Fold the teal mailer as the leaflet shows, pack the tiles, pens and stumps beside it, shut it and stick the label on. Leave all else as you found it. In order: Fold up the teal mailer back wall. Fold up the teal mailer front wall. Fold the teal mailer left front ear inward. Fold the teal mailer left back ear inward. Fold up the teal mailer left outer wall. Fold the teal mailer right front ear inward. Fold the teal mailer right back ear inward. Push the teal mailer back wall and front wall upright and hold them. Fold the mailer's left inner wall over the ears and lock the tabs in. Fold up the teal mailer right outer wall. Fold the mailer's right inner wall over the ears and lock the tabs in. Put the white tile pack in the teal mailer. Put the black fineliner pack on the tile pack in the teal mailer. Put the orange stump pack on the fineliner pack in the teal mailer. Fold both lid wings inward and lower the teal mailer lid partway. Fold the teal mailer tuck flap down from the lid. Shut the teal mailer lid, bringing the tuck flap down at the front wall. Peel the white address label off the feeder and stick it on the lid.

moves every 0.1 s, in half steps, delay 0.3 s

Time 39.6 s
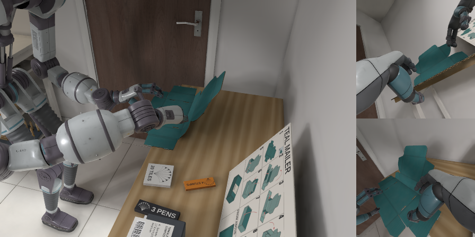C537 R486672476478576561595502531075t521510653i530606654m505606654e370646394 L471691533589546500454589500080t521492653i530392655m506392655e320683603

R510502539483470480500
R510502541482470483500
R510502541482470483500
R510504541482470483500
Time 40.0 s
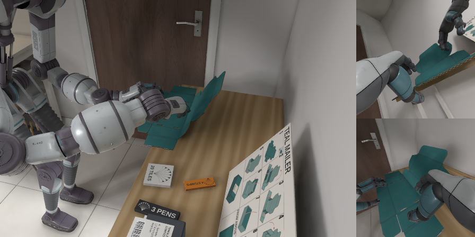C537 R489674484477586546586495551075t521510653i530606654m505606654e379645398 L472690533588547502453588499080t521492653i530392655m506392655e321683603

R510504539482470483500
R510504539481468481500
R510504539484468482500
R508504539482470483500
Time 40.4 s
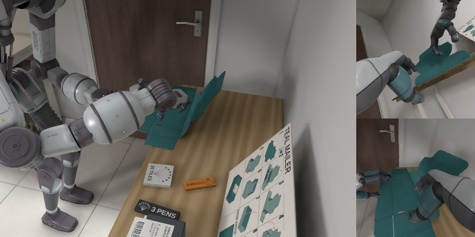C537 R491675492481594529572493569075t521510653i530606654m505606654e389643403 L472690533588547502453588499080t521492653i530392655m506392655e321683603

R509504541482470483500
R508506539484470482500
R507512537484472482500
R507526529487478485500
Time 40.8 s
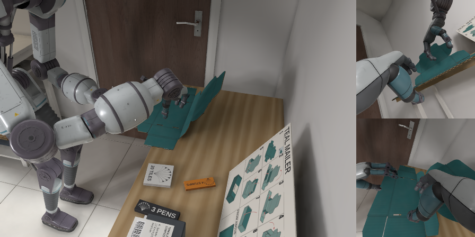C537 R493676499488598513553495584075t521510653i530606654m505606654e397641409 L472690533588547502453588499080t521492653i530392655m506392655e321683603

R505542522491484490500
R501556510494490495500
R499560504e494514508
R500552500
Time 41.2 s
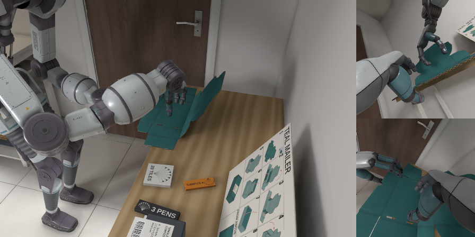C537 R495680506498600502537499593075t521510653i530606654m505606654e401641414 L472690533588547502453588499080t521492653i530392655m506392655e321683603

R500538500
R501524502
R498524499
Rm500502501
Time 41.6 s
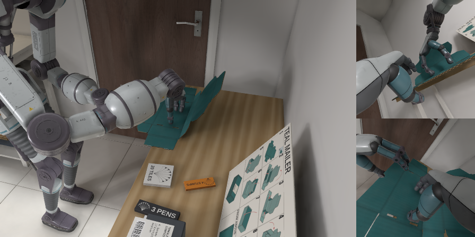C537 R495691506500600500534500594075t521510653i530606654m505605654e401643415 L472690533588547502453588499080t521492653i530392655m506392655e321683603

hold
hold
Ri500501501m501503501
Rt501501501
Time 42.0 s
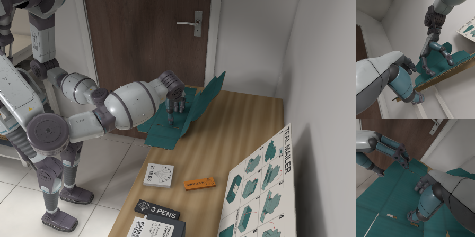C537 R495691507500600500534500594075t521510653i530605654m505604654e400643416 L471690533588547502453588499080t521492653i530392655m506392655e321683603

hold
Ri501501500m500503501 L506500500
L508500500
Ri501502500
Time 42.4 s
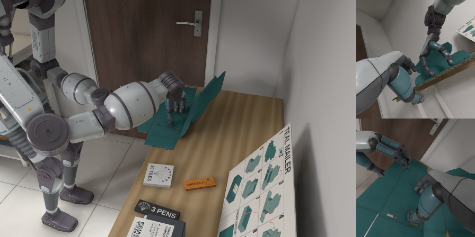C537 R495691506500600500534500594075t521510653i530605655m506605654e400643415 L471690533588547502453588499080t521492653i530392655m506392655e321683603

Rt501501500m500503501
R498526499
hold
L502496501
Rm499504501 L503486503501500504500e502498508
Ri500502500 L507472504500502508500e503498510
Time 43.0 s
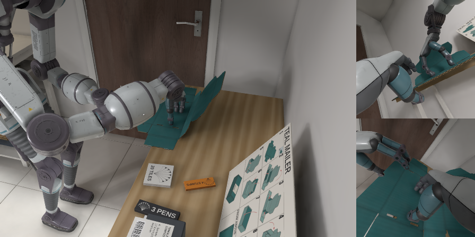C537 R495691506500600500534500594075t521510653i530605655m506605654e401643415 L472690533588547502453588499080t521492653i530392655m506392655e321684603

L514456504499502517500e507502504
L522448504499502523500e524506503
Rt502501500m499504501 L533444498500500527500t500498500e556512512
L542448493500500527500e585514518
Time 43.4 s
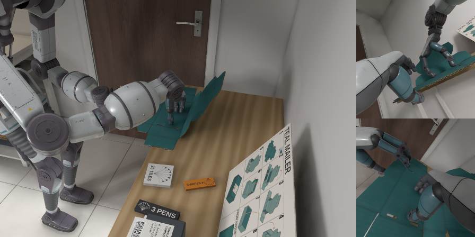C537 R495691506500600500534500594075t521510653i530605655m506605654e400643416 L472687533587549502451587500080t521493653i530392655m506392655e321683604

L550458491500502527500t500494500
Ri501502500 L551468489501502523500t500491500
L552478486499502517500t501489500
L552490486500500513500t501487501
